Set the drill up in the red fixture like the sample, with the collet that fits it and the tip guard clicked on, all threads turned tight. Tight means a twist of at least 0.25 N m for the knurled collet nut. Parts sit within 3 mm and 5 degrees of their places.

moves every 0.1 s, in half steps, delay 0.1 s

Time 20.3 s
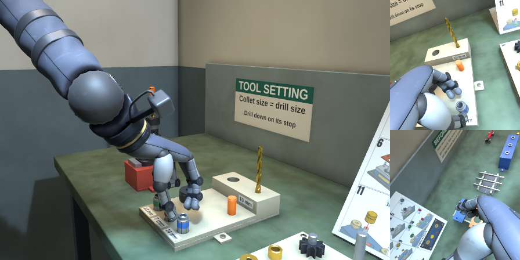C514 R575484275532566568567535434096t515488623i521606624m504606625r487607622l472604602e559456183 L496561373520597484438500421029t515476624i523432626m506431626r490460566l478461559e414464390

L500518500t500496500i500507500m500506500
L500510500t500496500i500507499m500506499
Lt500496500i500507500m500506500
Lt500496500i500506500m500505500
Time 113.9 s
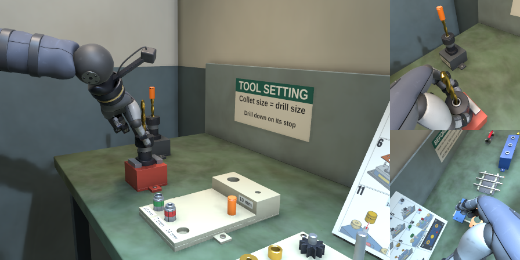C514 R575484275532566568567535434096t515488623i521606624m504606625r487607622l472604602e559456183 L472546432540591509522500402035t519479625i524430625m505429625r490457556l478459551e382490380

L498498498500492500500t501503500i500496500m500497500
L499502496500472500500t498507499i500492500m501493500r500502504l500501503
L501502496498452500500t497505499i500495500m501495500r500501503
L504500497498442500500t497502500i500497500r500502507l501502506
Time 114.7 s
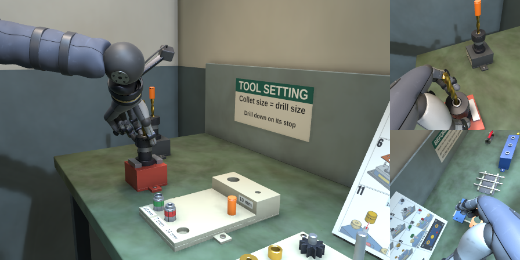C514 R575484275532566568567535434096t515488623i521606624m504606625r487607622l472604602e559456183 L472546432532591525564500423049t516486624i524422625m506421625r490460562l478460556e395489387

Lr500500502
Lr500500502l500500502
hold
Lr500500502
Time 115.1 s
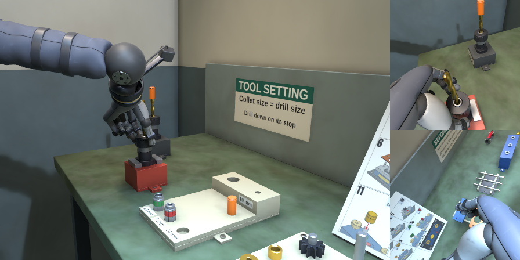C514 R574484275532566568567535434096t515488623i521606624m504606625r487607622l472604602e559456183 L472546432532591526564499423048t515485624i524422625m506421625r490460564l478461558e395489387

L500500500l501500501
L500502502
hold
hold
hold
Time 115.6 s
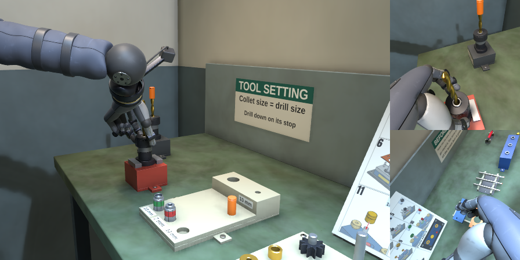C514 R575484275532566568567535434096t515488623i521606624m504606625r487607622l472604602e559456183 L472546432532591526564499423048t515485624i524422625m506421625r490460566l479461560e395489387

Lt500492500i500508500m500508500
L502500500t500488500i500512500m500512500
Lt500488500i500511500m500512500
Lt500497499i499499500m500499499r500500499
L500502500t501483496i498504499m500505497r500500497l500500498
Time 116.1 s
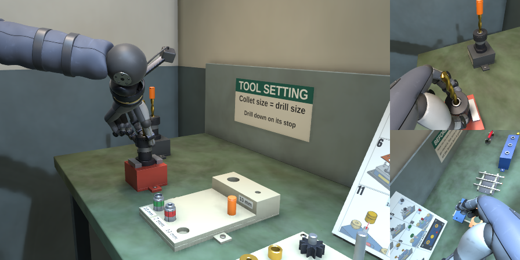C514 R574484275532566568567535434096t515488623i521606624m504606625r487607622l472604602e559456183 L472546432532591526564500423036t515480625i524430626m506429626r490460566l479461560e395489387

L502502500500494502500t503469489i498511496m500512494
Re498500500 L502500500498458502500t503465487i498516495m499516494r500500497l500500497e553494521
L502500498500430500500r500500497
L500500500500474500500t504465487i498519495m499520493l501499497
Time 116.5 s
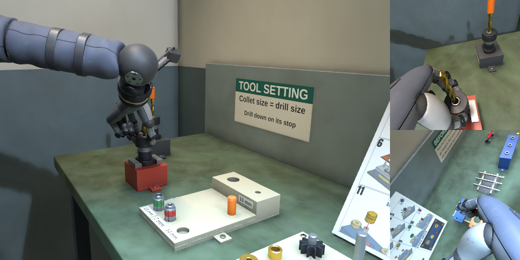C514 R575484274532566568567535434096t515488623i521606624m504606625r487607622l472604602e559456183 L473546432524591533582500443033t512476623i524429625m506427625r490460563l479461557e405488391

L494500501500540500500r500500497
L488500502500574500500t508466488m500522492r500500497l501499498
L493500505500580500500t506465487m500520493l500500498
L497500507500582500500t502463486i498518495m500518494r499499497l500500498
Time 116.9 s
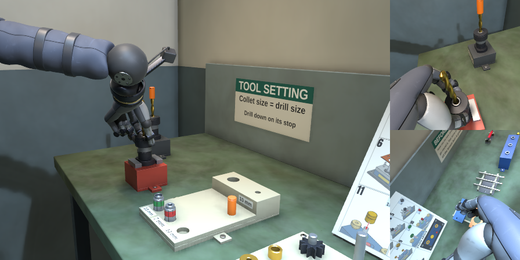C514 R574483274532566568567535435096t515488623i521606624m504606625r487607622l472604602e559456183 L472546432534592520552499415033t521478624i524430625m506431624r491460559l479460554e391489385

L501498504500578498500t498462486i498517495m500515495l500500498
L502498502502550498500t494462485
Lt491463485r500499498l500499498
hold
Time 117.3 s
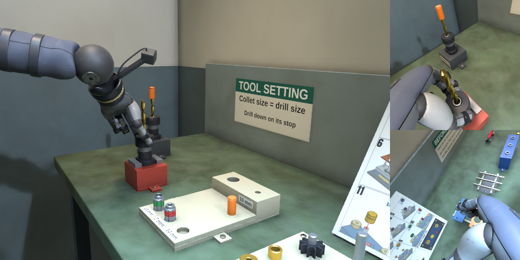C514 R574484275532566568567535434096t515488623i521606624m504606625r487607622l472604602e559456183 L472547433539592508520500402031t525478624i524431625m505432623r490459557l479459552e382489380

L504496499500504498500t489463485r500499499l500499499
hold
Lt495472491i499512497m501510497r500499500
L502496498500498498500t496490498i500504499m501504499
L502496498500492498500t500501500i500499500m500499500r500501500
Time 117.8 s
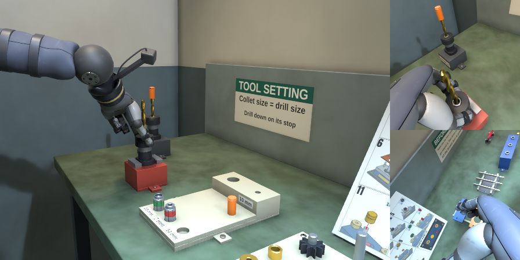C514 R574484275532566568567535434096t515488623i521606624m504606625r487607622l472604602e559456183 L472547433539592508520500402031t525478624i524431625m505432623r490458556l478458551e382489380

L502496498500490498500t500502500i500498500m500498500r500501500
L502496498500490498500t500503499i500497500m500497500
L500498498498490500500t500503499i500496500m500497500
L500500498498484500500t495507500i500493500m501491501r500500503l500501501
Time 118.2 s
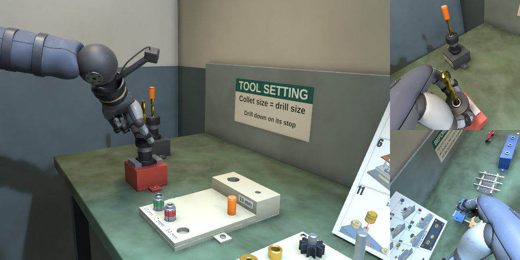C514 R575484274532566568567535434096t515488623i521606624m504606625r487607622l472604602e559456183 L472546432539591512529500404039t525481624i524427625m504427624r490459556l478458551e384489381

L502502498500452500500t493505500m502490501r500501504l501502505
L501502496500428500500t492503500m501495501r500501507l500502504
L504500497500448502500t495500500m501500500l501502504
L502500498500480502500t497499500m500502500r500500503l500501504
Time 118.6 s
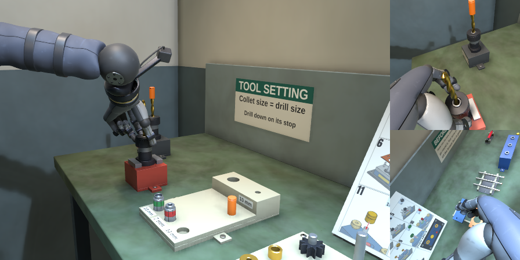C514 R575484275532566568567535434096t515488623i521606624m504606625r487607622l472604602e559456183 L472546432533591524560499420050t518486624i524422625m506419625r490460562l478460555e392489386

Lr500500502
Lt499500500r500500502l500500503
hold
Lr500500502
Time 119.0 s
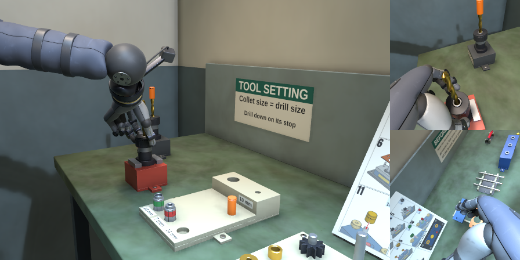C514 R574484275532566568567535434096t515488623i521606624m504606625r487607622l472604602e559456183 L472546432531591525563500423049t516485624i524422625m506421625r490460565l479461559e395489387

hold
L502500502
hold
Lt499500500
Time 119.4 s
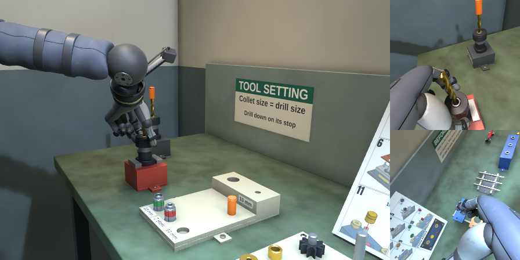C514 R575484275532566568567535434096t515488623i521606624m504606625r487607622l472604602e559456183 L472546432531592525563500423049t516485624i524422625m506421625r490460566l479461560e395490387

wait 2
L500500498t500492500i500508500m500508500
Lt500488500i500512500m500511500
Lt500489500i500511500m500511500
Lt500498500i499499500m500499500
